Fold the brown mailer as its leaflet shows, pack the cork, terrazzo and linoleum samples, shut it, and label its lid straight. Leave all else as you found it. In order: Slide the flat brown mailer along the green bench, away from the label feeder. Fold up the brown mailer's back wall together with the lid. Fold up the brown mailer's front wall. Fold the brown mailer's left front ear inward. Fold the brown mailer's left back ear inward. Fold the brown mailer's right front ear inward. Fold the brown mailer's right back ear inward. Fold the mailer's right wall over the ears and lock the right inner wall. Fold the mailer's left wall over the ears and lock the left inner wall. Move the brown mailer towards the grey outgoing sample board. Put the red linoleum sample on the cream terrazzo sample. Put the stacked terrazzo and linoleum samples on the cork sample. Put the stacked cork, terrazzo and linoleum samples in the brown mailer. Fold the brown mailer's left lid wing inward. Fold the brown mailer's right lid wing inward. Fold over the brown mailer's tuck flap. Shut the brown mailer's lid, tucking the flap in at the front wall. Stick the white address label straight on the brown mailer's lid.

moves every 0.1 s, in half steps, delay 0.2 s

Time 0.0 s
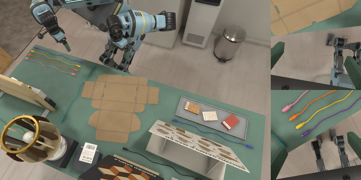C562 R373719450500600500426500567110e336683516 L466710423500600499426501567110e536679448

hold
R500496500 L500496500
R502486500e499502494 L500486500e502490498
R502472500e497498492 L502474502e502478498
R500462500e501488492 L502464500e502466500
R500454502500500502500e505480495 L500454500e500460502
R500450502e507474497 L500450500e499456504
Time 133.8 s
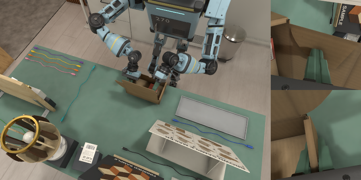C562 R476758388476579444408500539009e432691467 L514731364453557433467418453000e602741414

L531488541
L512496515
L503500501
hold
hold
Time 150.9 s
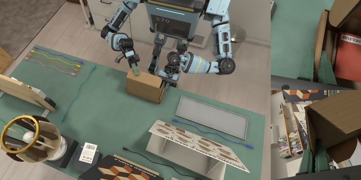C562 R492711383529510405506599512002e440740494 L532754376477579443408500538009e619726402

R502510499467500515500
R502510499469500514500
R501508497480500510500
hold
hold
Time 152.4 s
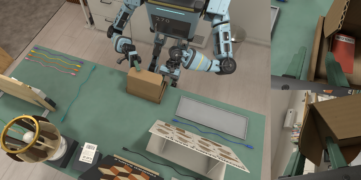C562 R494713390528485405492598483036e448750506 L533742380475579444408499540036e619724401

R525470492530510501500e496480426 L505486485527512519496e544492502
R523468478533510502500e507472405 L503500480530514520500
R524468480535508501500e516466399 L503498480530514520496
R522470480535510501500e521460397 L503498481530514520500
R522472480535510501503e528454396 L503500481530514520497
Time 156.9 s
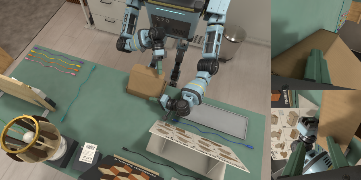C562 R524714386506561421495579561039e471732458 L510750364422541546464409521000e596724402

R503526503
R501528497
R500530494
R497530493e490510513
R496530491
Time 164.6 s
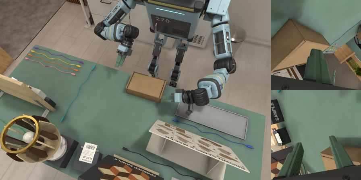C562 R459726412457566438530575559047e431727490 L530735358424559528435434462000e619722400

R389480518482530509500e470482555 L517492506520474479500
R397482517484530509500e478484547 L520496507522476478500
R438488512489518504500 L519492505520476479500
R480498504 L517496506520476479500
L520494507520476479500
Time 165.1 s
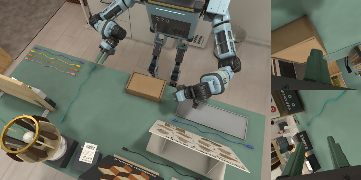C562 R429721416435552444538585536040e423722505 L534734360431569523436457436000e624719399

L520492507520476479500
L518494508520476479500
L518494508520476479500
L520492507520476479500
L518492508518478480500
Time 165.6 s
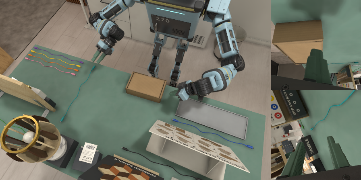C562 R427720417434551445538586534040e422722506 L540732362441577522448483417000e626715398

L511498506511486489500
hold
L500500500
hold
hold
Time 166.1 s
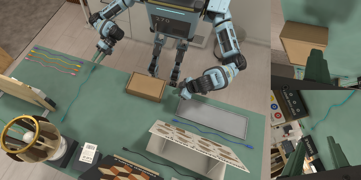C562 R427720417434551445538586534040e422722506 L543731364447582523460500408000e627713397

hold
B500500503
B501500512
B502500525
B502499538
B502499550
B503499559
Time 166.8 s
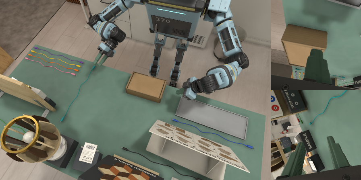C562 R431720410437551441536586536040e422722501 L550731363446582520465500406000e631713399

B504499567
B504499572
B504499575
B504499574
B504499572
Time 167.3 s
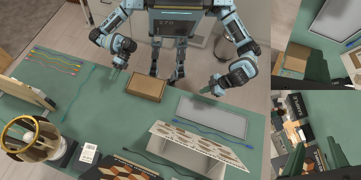C562 R458721380453551428527586544040e427722469 L585731364443582506489500401000e653713418

B504499567
B504499561
B503500551
B502500540
R500500502 B502500528
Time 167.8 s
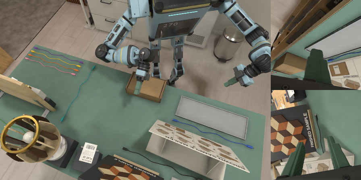C562 R493721357473551418515586549040e441722434 L620731374443582491515500401000e673713444

B501499515
hold
hold
hold
hold
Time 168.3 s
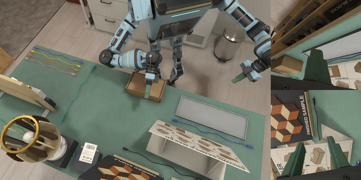C562 R504721353479551417511586550040e448722423 L629731378444582487521500402000e678713454

hold
hold
hold
R464506479
R429514455
R412518447e452488544
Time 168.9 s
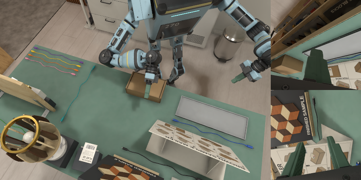C562 R503721353479551417511586550040e448722423 L629731378444582487521500402000e678713454

R414516449e459490539
R418516450e461480533
R418516448498500500500e464474528
R416514448
R416516450
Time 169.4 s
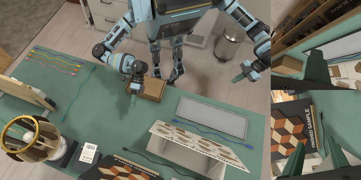C562 R482725340479551417511586550040e436718433 L629731378444582487521500402000e678713454

R416516450
R418516450
R418516450e493486502
R416516450e497486495
R416516450e502494490
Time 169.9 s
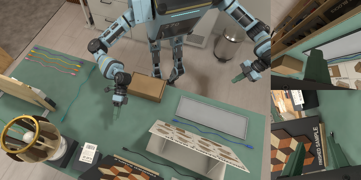C562 R459729326479551416512586549040e431713437 L629731378444582487521500402000e678713454

R418516448e510500484
R418514448498500500500e516500477
R423514454e519500474
R454512472e513500483
R488504491
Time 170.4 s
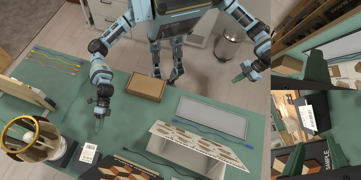C562 R436733311479550416512587549040e433711433 L629730378444582487521500402000e678713454

hold
hold
hold
hold
R499516489484500504493
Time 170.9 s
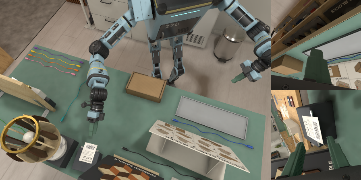C562 R430735308479550416512587548040e434711431 L629731378444582487521500402000e678713454

R497530479469500507488
R497536472467500508500
R493530471471500507500
R493520469483500504500
R493508469493500502500
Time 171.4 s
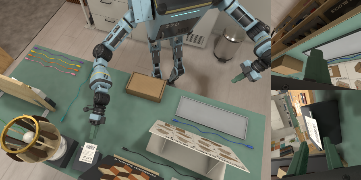C562 R429741303477531408508595530028e438719431 L629731378444582487521500402000e678713454

R492502467
R491504469500500500497
R495502480
hold
hold
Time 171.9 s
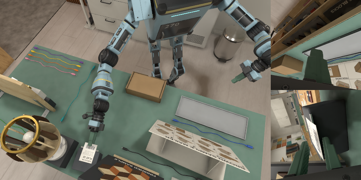C562 R427743295477526406506597525025e447721423 L629731378444582487521500402000e678713454

hold
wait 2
R500500500500500500493
hold
R500500500500500500493
hold
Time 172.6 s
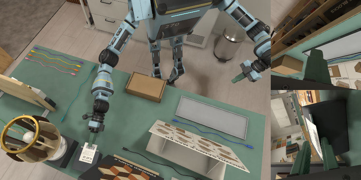C562 R427743294477526406506597525018e447721423 L629731378444582487521500402000e678713454

R500500500500500500495
hold
R500500500500500500497
hold
hold
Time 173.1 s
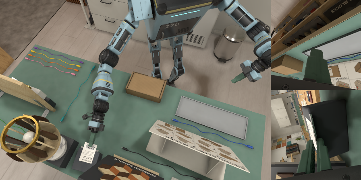C562 R427743294477526406506597525001e447721423 L629731378444582487521500402000e678713454

hold
hold
hold
R499492498
R497484495
R498476491
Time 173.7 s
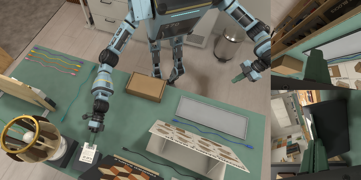C562 R427743294477526406506597525000e447721423 L629731378444582487521500402000e678713454

R496478491
R498476491
R498478493
hold
R500496500
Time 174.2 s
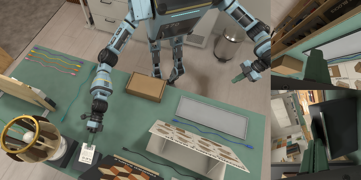C562 R426738293477526406506597525000e447718421 L629731378444582487521500402000e678713454

hold
hold
hold
hold
R501478504
R504458516e470486519
